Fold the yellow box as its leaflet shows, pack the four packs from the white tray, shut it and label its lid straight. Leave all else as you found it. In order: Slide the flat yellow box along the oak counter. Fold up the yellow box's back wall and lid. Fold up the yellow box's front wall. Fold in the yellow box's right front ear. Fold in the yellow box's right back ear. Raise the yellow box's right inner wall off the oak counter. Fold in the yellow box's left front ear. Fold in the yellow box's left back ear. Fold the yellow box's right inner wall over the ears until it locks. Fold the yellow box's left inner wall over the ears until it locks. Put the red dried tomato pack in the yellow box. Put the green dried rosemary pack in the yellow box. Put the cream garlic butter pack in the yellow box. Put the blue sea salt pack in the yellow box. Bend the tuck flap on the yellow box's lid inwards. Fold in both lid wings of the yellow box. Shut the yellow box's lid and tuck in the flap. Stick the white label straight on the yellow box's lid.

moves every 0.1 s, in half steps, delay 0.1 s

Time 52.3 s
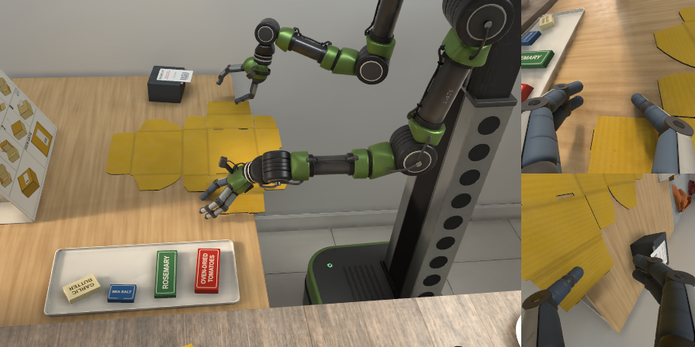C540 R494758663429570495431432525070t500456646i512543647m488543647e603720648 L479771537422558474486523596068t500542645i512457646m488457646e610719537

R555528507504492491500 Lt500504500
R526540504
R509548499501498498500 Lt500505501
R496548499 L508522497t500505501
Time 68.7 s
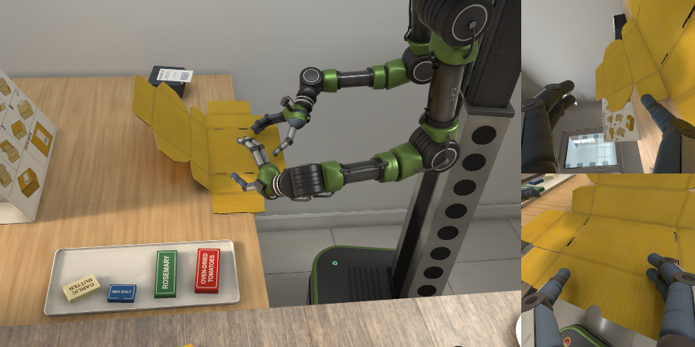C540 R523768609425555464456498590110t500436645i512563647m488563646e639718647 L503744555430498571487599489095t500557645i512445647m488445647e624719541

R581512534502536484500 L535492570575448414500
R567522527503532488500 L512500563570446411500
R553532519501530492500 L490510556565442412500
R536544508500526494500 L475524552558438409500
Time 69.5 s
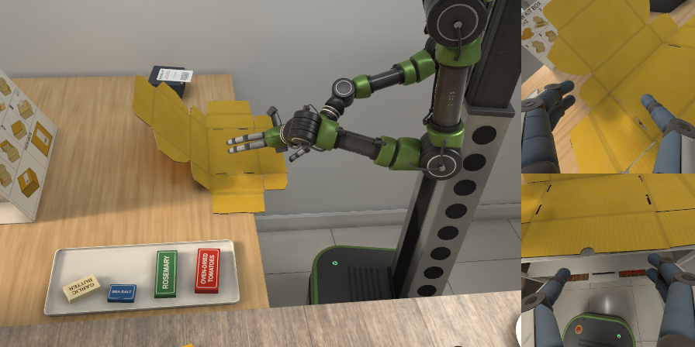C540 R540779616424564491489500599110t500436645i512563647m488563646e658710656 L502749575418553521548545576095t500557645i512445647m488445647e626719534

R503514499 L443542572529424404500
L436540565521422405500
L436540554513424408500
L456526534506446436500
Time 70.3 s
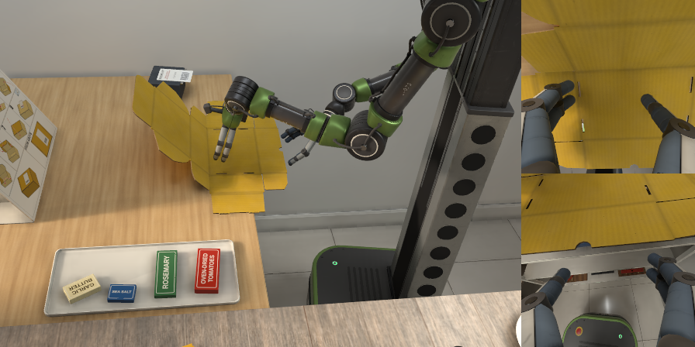C540 R541781616424565493491500600110t500436645i512563647m488563646e658710658 L488761590474597497505504600095t500557645i512445647m488445647e583715546

hold
hold
hold
hold
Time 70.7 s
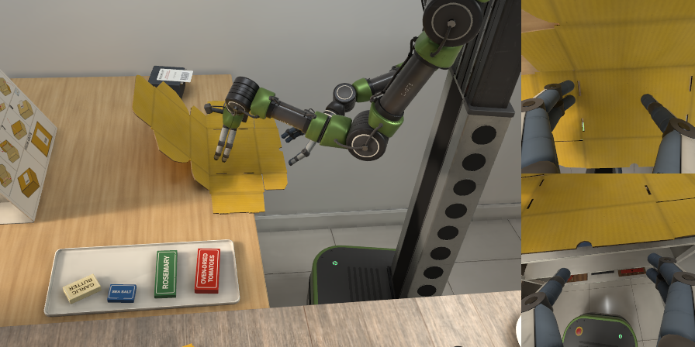C540 R541781616424565493491500600110t500436645i512563647m488563646e658710658 L488761590474597498504504600095t500557645i512445647m488445647e583715546

R504498500 L505498498
hold
hold
hold
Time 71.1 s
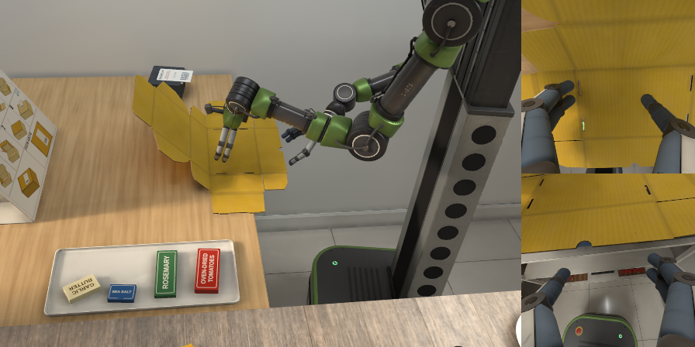C540 R541781616424564493491500600110t500436645i512563647m488563646e658710658 L488761590474597498505504600095t500557645i512445647m488445647e583716546

hold
R487498499 L502528501
R477498499 L501552503
R466498499 L501562503
R464500499 L499550502
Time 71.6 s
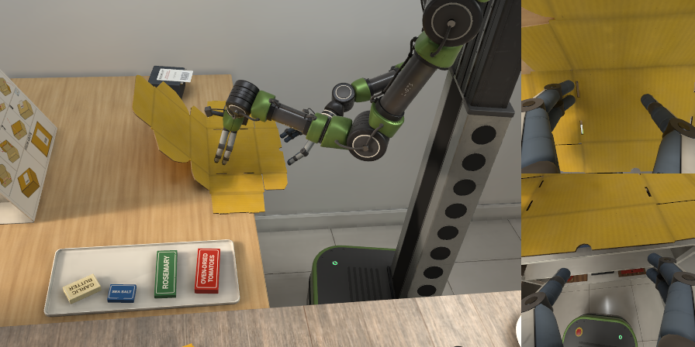C540 R539781616424564493491500600110t500436645i512563647m488563646e656711657 L488765590474597498505504600095t500557645i512445647m488445647e583716546

R468498500 L502536501
R476496501501500503500 L503528499
R487480499500500506500 L504520500
R492462499499500513500 L505522498
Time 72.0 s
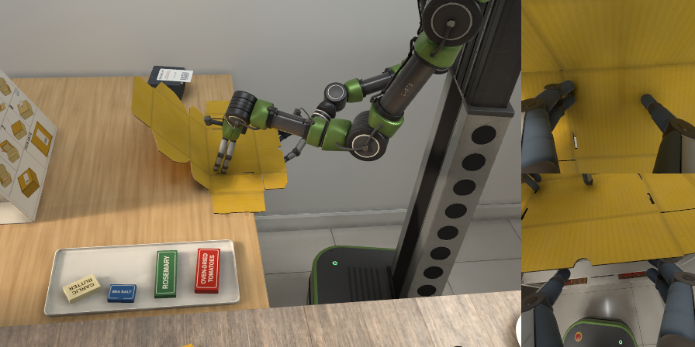C540 R533781616424564493491500600110t500436645i512564647m488563646e652713655 L488772591474596498505503600095t500557645i512445647m488445647e583715546

R490444498499500519500
R482436497499498525500
R469432496499498525500
R460436497499500523500i500499500
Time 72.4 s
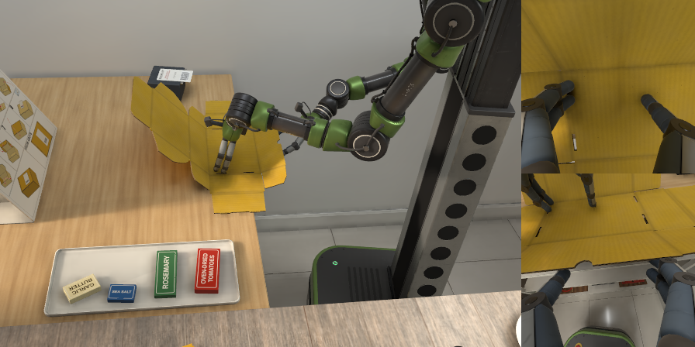C540 R531773616418556493491500600110t500436645i512564647m488563646e654712656 L488772591473596500504501600095t500556645i512445647m488444646e583715546

R448444495i500498500
R438456495502500505500
R428470493502498494500 Lt500500501
R423484493504498484500 Lm500500501
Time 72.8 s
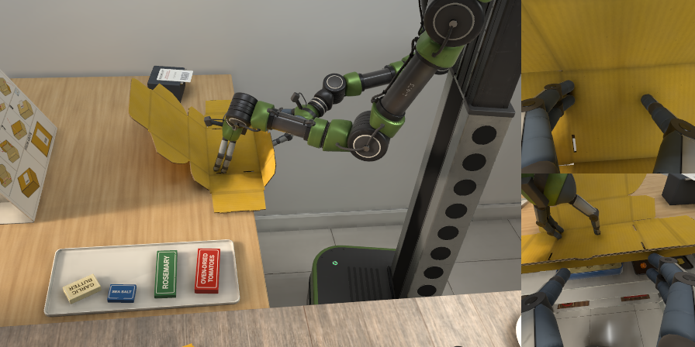C540 R523763615413548492492501600110t500436645i512563646m488563646e651713654 L487772591473596500504501600095t500557645i512445647m488445646e583715546

R421500492503498475500
R425512494504498467500
R437518496504500467500 Lt500500501
R451520498505500470500
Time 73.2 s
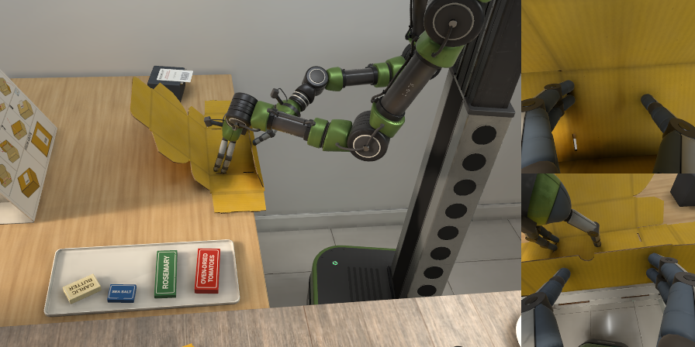C540 R511762614419558492491501600110t500436645i512563646m488563646e638718651 L487772591473596500504501600095t500557645i512445647m488445647e583715546

R470518499
Rt500501501i500501500
R493508502501500496500i500501500
Rm500499501
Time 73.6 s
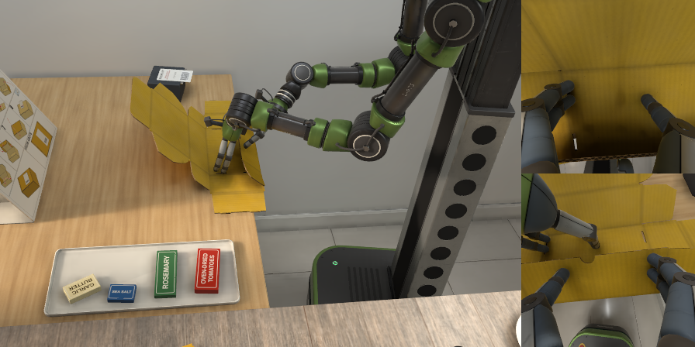C540 R505764613427568493491500600111t500435645i512562647m488564646e629719649 L487772591473596500504501600095t500557646i512445647m488445647e583715546

Rt500502501
R496508500
R504502501500500506500
R516496502499500514500
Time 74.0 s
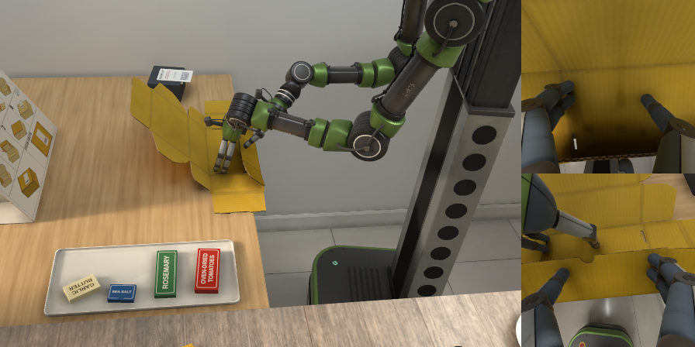C540 R505764613428569493491500600111t500435645i512563647m488563646e628719649 L487772591473596500504501600095t500557646i512445647m488445647e583715546

R540490503498500527500t500503501
R562486507497500533500
R576490515498502532500t500502500
R574494525499502523500
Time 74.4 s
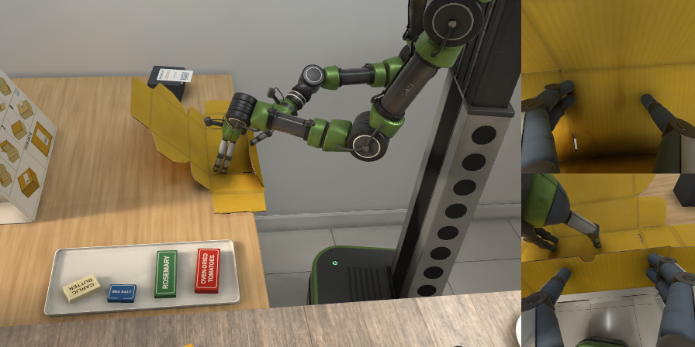C540 R512761614418556492490500600109t500437646i512563647m488563647e638718651 L487772591473596500504501600095t500557646i512445647m488445647e583716546

R558500549502500505500t500499499 Lm500499500
R538502573506496490500
R517504597509492478500 Lt500500499
R506506610510490470500t500499500
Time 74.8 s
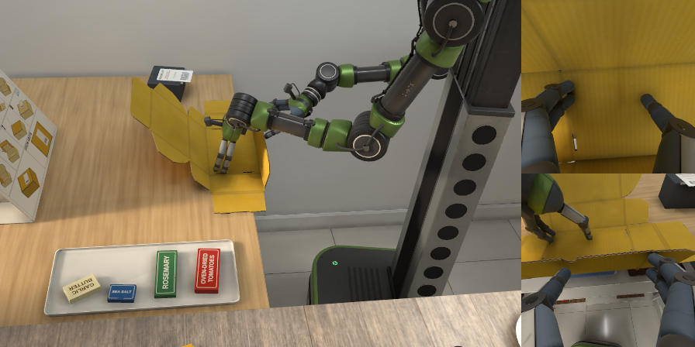C540 R522761623416554492489498599109t500437645i512563647m488563647e650714649 L487772591473596500504501600095t500557646i512445647m488445647e583715546

R498508618511490466500
R496510619515492463500 Lt500500501
R493518611517494462500 L507520498
R489526599518496460500
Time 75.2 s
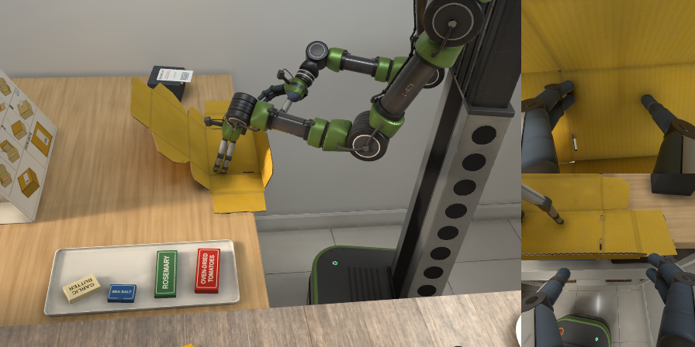C540 R522762643429570492482494598110t500436645i512563647m488563647e642716639 L487772591473596499504502600095t500557645i512445647m488444646e583715546

R483534586521496459500
R482536572520498461500
R485526548515498474500
R493514523508500486500 Lm500500501
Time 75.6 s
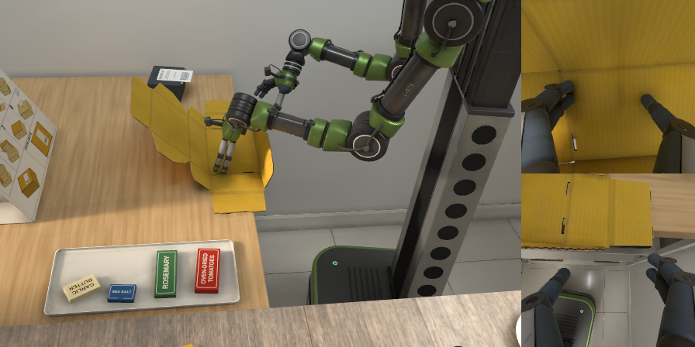C540 R519768658447585499478487597110t500436645i512563647m488563647e626720643 L487772591473596500504501600095t500556645i512445647m488444646e583715546

R498504506
R500500500 Lt500501501
hold
hold
hold
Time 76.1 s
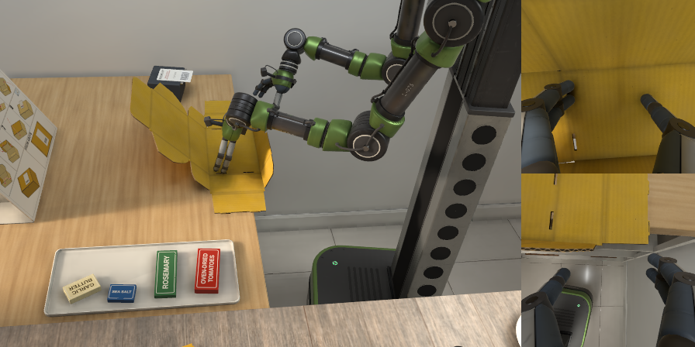C540 R519769660450587501477486596110t500436645i512563647m488563647e623720644 L487772591473596500504501600095t500556646i512445647m488444647e583715546

R498502499
hold
hold
hold
R473496513500498500500 Lt500502500m500501500
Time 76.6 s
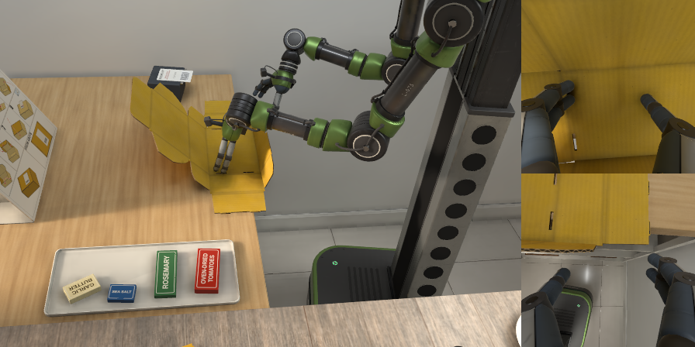C540 R519770660450587501477486596110t500436645i512563647m488563647e623720644 L487772591473596500504501600095t500556646i512445647m488444647e583715546

R449492525500496500500
R430488526496496499500
R426488514491496496500
R428486493485498494500
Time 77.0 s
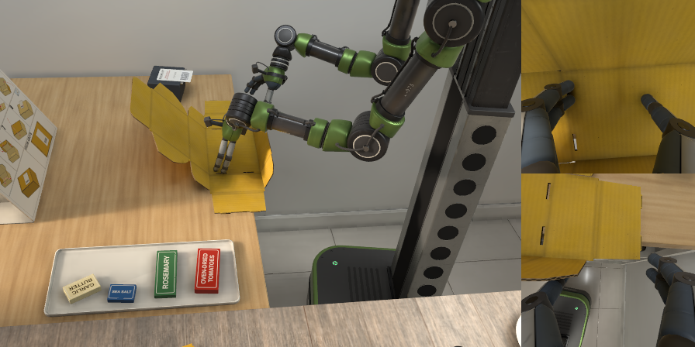C540 R510768663450587499476488596110t500436645i512563647m488563647e615720647 L487772591473596500504501600095t500557646i512445647m488445646e583716546

R433484473482500491500
R443484454485502488500 Lm500500501
R455486439491502484500
R472492429500500478500
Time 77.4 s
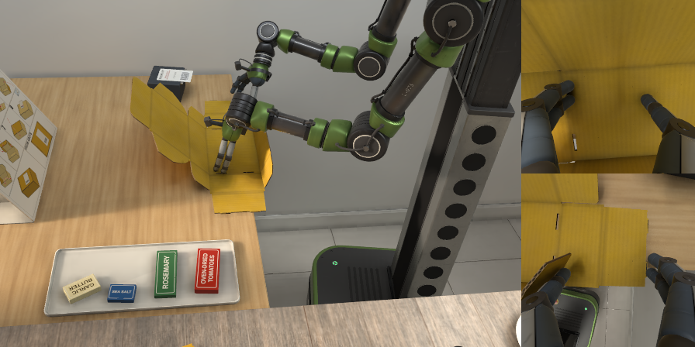C540 R499766658456589491475498597109t500436646i512563647m488563647e602719652 L487772591473596500504501600095t500556646i512445647m488444646e583716546

R485500423503500477500
R503512422503500488500
R519520426500500500500
R533526438501500503500
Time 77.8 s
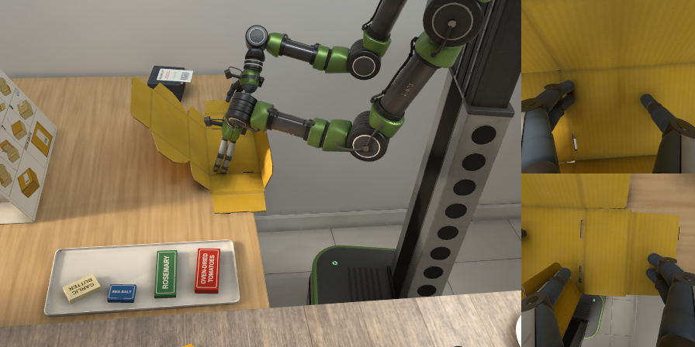C540 R497766645466594492475499597109t500437646i512563647m488563647e596718651 L487772591474596500504501600095t500556646i512445647m488444647e583716546

R540526453503500497500t500498500 Lt500502500
R540524469505500487500
R536518480505500483500
R523512490504500484500
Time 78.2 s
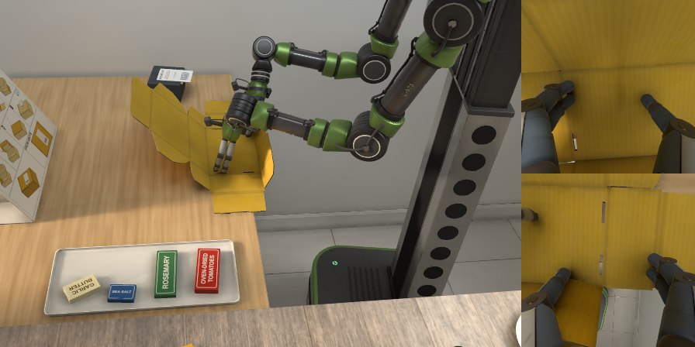C540 R504771637469595494475498597110t500436646i512563647m488563647e602719648 L487772591473596500504501600095t500557645i512445647m488445647e583716546

R512504498
R499500504499500504500t500499499
R487494510497498512500
R470484522495498517500
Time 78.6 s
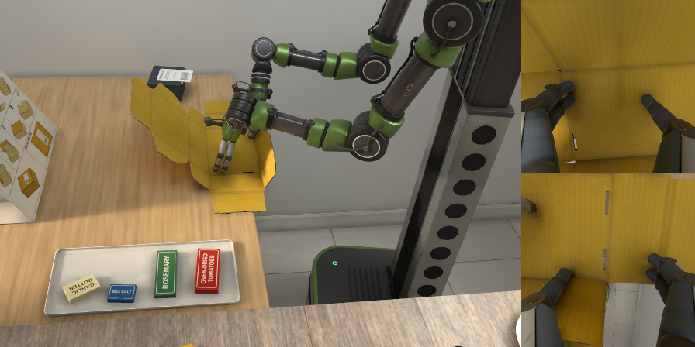C540 R505771636472596494475499597110t500436646i512563647m488563647e602719648 L487772591473596500504501600095t500557645i512445647m488445647e583715546

R456476536495498517500
R456470556496500509500
R464472570498502499500
R472480577499512497500
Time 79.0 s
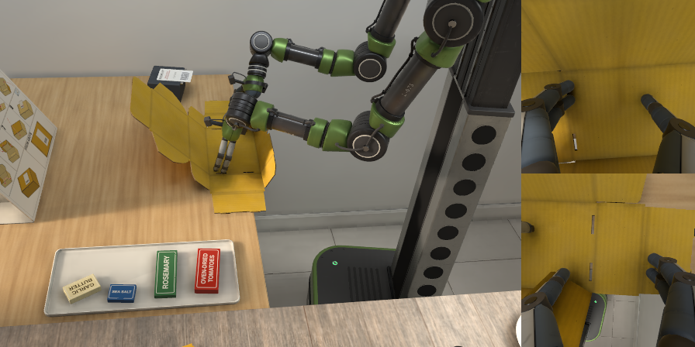C540 R498767643464593492475499597110t500435645i512563647m488563647e600719649 L487772591473596500504501600095t500557645i512445647m488445647e583715546

R476494572498522499500t500501500
R476504561500538496500 Lm500500499
R470510553501550487500 Lm500500499
R467510545499558480500 Lm500500499
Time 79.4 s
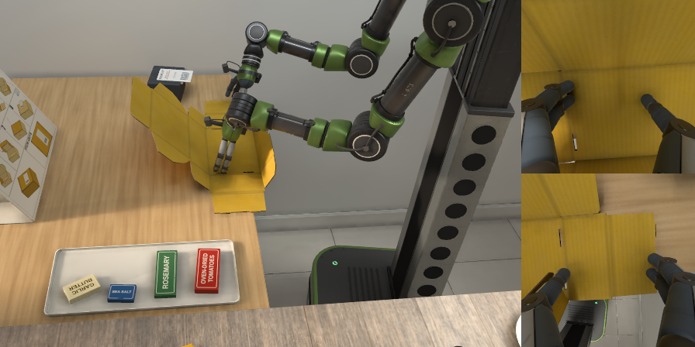C540 R494766655466594496490501600110t500436645i512563647m488563647e595718652 L487772591473596500504501600095t500557645i512445647m488444646e583716546

R466508542497564480500 Lm500500501
R469506541494570483500 Lt500501500
R471504540493574484500
R467500534493574486500
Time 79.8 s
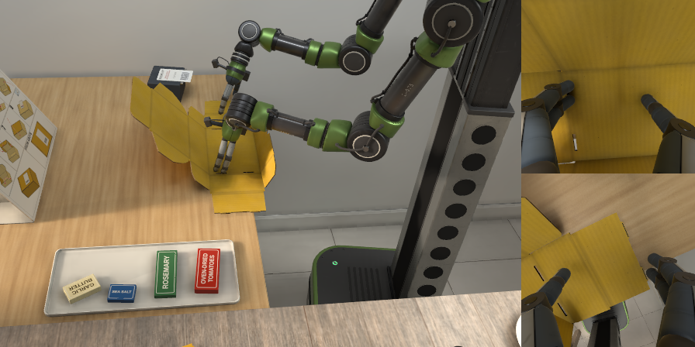C540 R488768663478597505530502595110t500436645i512563647m488563647e589716654 L487772591473596500504501600095t500557645i512445647m488444646e583716546

R458498524493568486500
R436498509492554488500
R415500498493542491500
R397502489495530496500
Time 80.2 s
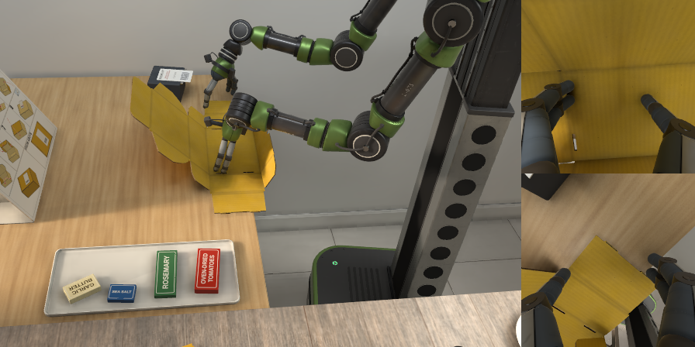C540 R479768667489599507564502576109t500436645i512563647m488563647e582713656 L487772591473596500504501600095t500557645i512445647m488444646e583716546

R394504484497522497500
R425502488 Lt500502501
R462500492
R493500497 Lm500501501
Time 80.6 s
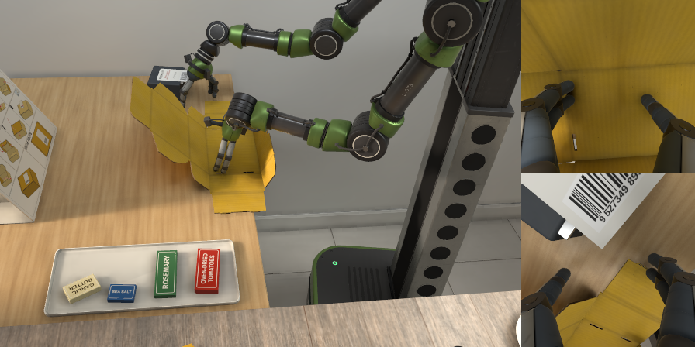C540 R463768665492600506574501568109t500436645i512563647m488563647e566705657 L487772591474596500504501600095t500556645i512445647m488444646e583716546

R500498500499500502500
hold
R500500500500496500500 Lm500500501
R494502489499478502500
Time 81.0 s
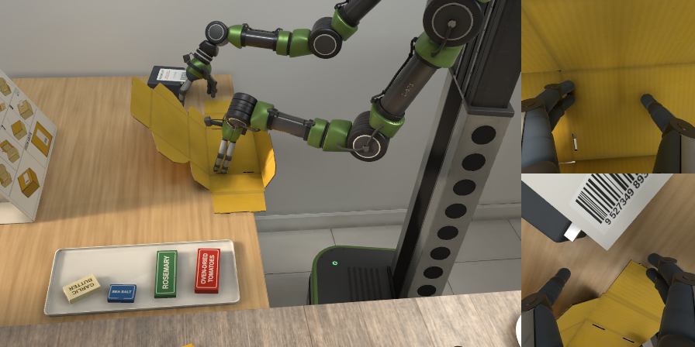C540 R463768665492599506574502568109t500436645i512563647m488563647e565704657 L487772591473596500504501600095t500557646i512445647m488445647e583716546

R487502478497456503500
R483502467496442505500
R485502466496440505500
R505504472500448506500
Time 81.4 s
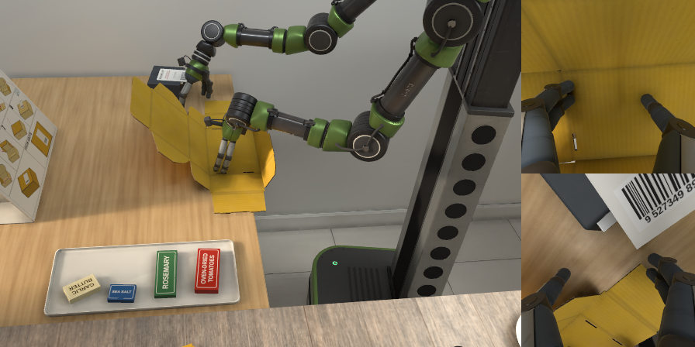C540 R461769661489599502554504584109t500436645i512563647m488563647e561701658 L487772591473596500504501600095t500557646i512445647m488445647e583716546

R529504481502460507500
R556504490504472510500
R571502496504484510500
R579502490504500512500 Lt500502500
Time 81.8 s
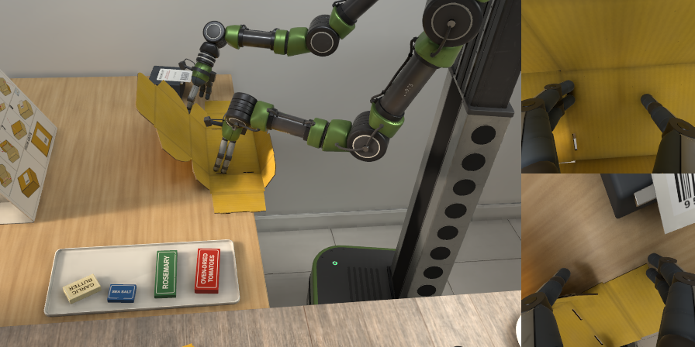C540 R465769658483599500532505594110t500436645i512563647m488563647e562703658 L487772591474596500504501600095t500556646i512445647m488444647e583716546

R575496485502516516500t500500501
R570488474500530517500
R564482463498538521500
R556478451496532522500t500499500
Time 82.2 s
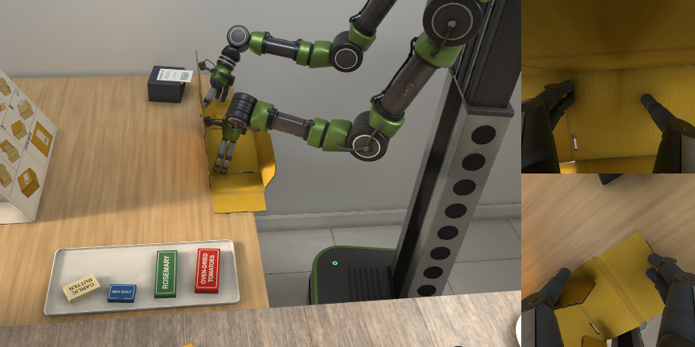C540 R478768655474597503541508591109t500436646i512563647m488563647e582713654 L487772591473596500504501600095t500556646i512445647m488444647e583716546

R549482442497522525500
R536490437499504523500 Lm500501500
R522500433506486524500
R505504439512470518500t500498499 Lt500502500
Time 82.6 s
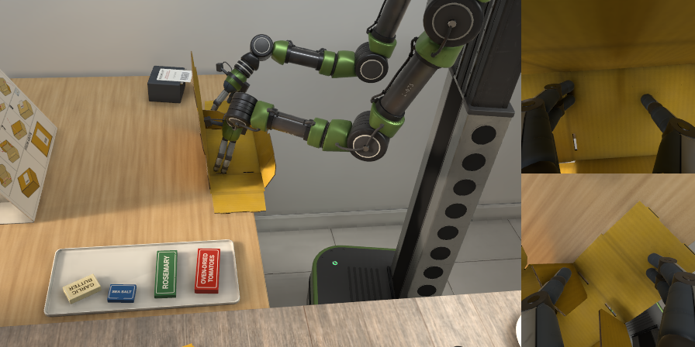C540 R486765645461592505550516585109t500437646i512563647m488563647e600719649 L487772591473596500504501600095t500557646i512445647m488445647e583716546

R489508451518458514500
R477510461523452507500
R471514465526450504500 Lm500499500
R467514470525456501500
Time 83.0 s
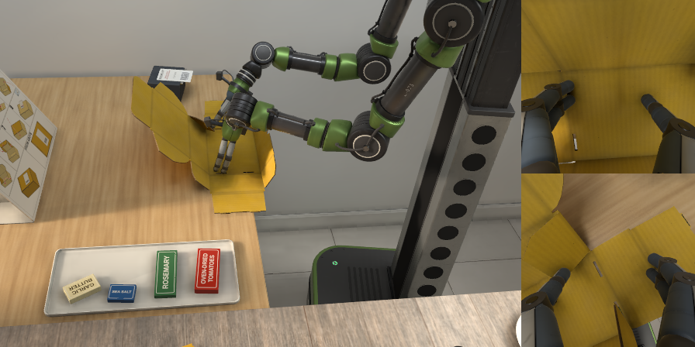C540 R484766636453588505526508596110t500436645i512563647m488563647e602719647 L487772591473596500504501600095t500557645i512445647m488445646e583715546

R467516476522460500500
R469514481516468498500
R475512488514474497500 Lm500500501
R483506493
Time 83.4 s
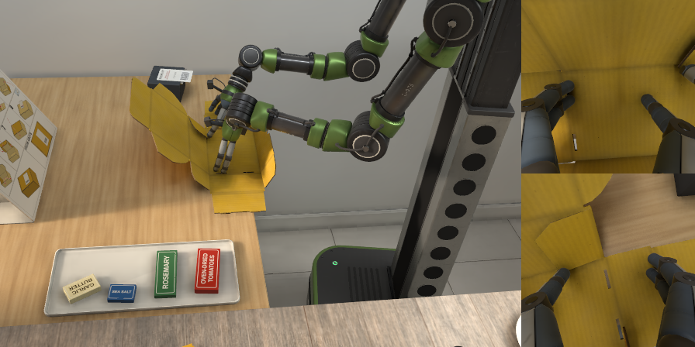C540 R478769632452587505503495600110t500435645i512563647m488563647e592717647 L487772591473596500504501600095t500557645i512445647m488445646e583716546

hold
hold
hold
R518496509491518501500
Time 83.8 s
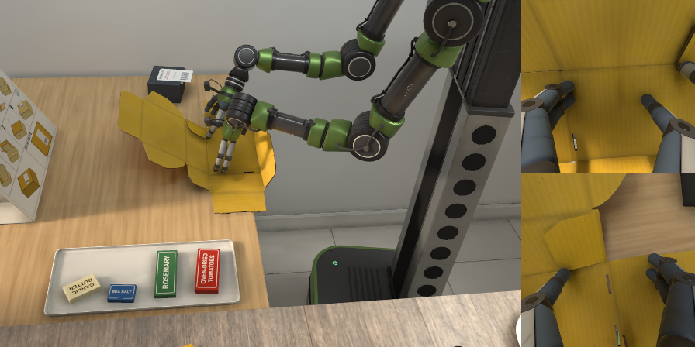C540 R476769631452588505498493600110t500436645i512563647m488563647e589716647 L487772591473596500504501600095t500557645i512445647m488445647e583715546

R534488522482536502500
R545482533474550500500
R542480536473552498500 Lt500501500
R535478536474550496500
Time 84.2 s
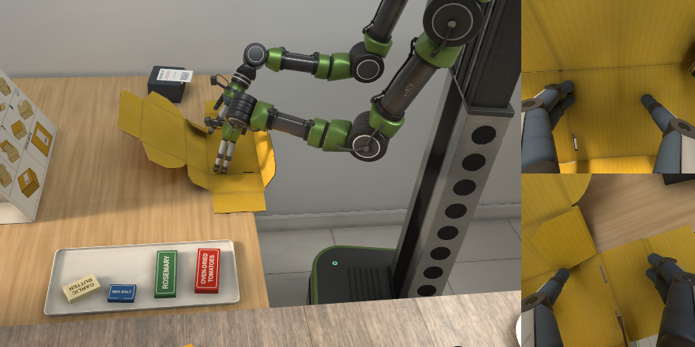C540 R482767635453588505519504598111t500435645i512563647m488563647e596718647 L487772591473596500504501600095t500557645i512445647m488445647e583716546

R528474533476544495500t500496500i500504500m500505500
R522458526482534497500t500490500i500511500m500511500
R519440518490522498500
R519426512
